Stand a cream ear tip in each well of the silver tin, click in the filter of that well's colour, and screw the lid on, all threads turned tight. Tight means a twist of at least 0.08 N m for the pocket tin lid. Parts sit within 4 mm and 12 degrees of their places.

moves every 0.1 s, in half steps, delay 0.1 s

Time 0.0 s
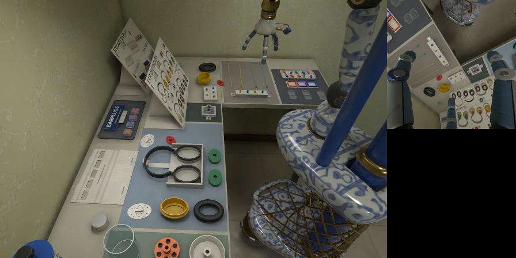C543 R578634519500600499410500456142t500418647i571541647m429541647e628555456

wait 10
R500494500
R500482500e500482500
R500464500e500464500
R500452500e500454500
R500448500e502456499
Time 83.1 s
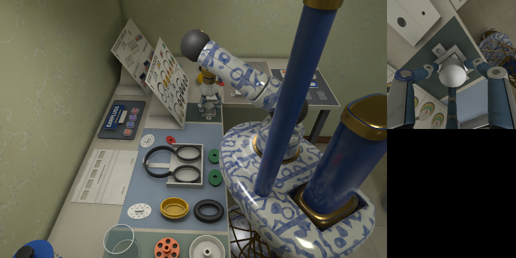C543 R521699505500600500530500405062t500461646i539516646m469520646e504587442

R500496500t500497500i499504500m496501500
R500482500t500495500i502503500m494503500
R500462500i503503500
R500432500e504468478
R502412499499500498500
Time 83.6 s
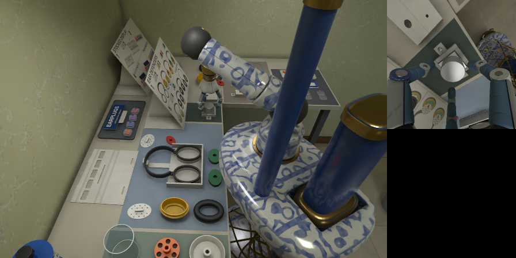C543 R521693505500600500530500405073t500455646i539522646m462522646e504585440

R502408499m499500500
R503418500
R500438500
R500460500
R500480500
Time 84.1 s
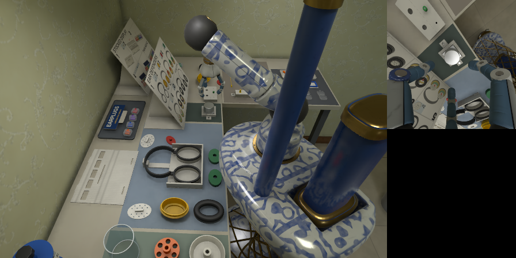C543 R521673505501600500530500405074t500455646i539523646m461523646e507574434

hold
hold
hold
hold
hold
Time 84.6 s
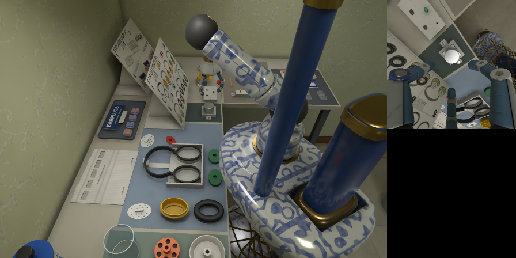C543 R521672505501600500530500405074t500455646i539523646m461523646e508573433

hold
hold
hold
hold
hold
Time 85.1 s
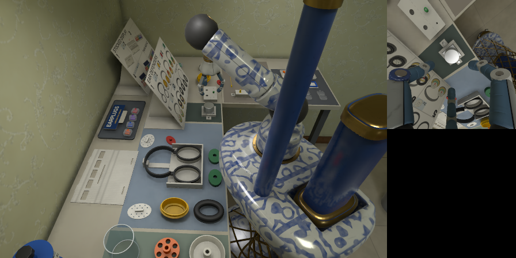C543 R521672505501600500530500405074t500455646i539523646m461523646e508573433

done
